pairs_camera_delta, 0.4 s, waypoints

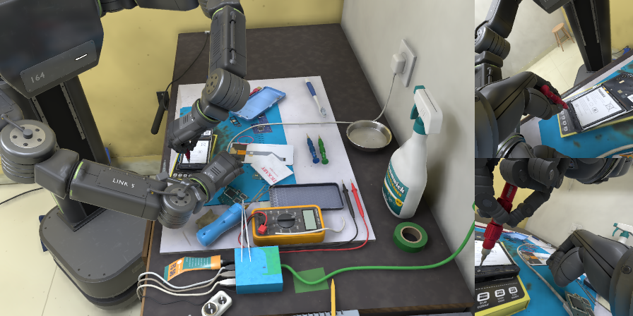R -18 15 951, 29 2 96, 61 -77 -17, 0, tips 18 36 68, 15 37 103, 5 36 63, -8 34 55, -18 32 50. L -115 -24 927, 2 62 79, 100 -7 3, 4, tips 14 -32 104, 20 -51 106, 5 -45 103, -9 -36 47, -19 -35 43. Camera 707, -5 -72 -69

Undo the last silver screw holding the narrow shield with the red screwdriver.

R: position x=+0 y=+0 z=+0 thumb thumb_x=+0 thumb_y=+1 thumb_z=+0 index index_x=+0 index_y=+2 index_z=+0 middle middle_x=+0 middle_y=+0 middle_z=+0 ring ring_x=+0 ring_y=+0 ring_z=+0 | L: position x=+0 y=+1 z=+0 rotation rx=-0.1 ry=+1.6 rz=+1.4 grip=-4 thumb thumb_x=+3 thumb_y=-10 thumb_z=-3 index index_x=-2 index_y=+11 index_z=-4 middle middle_x=+0 middle_y=-1 middle_z=+0 ring ring_x=+0 ring_y=+0 ring_z=+0 little little_x=+0 little_y=+0 little_z=+0
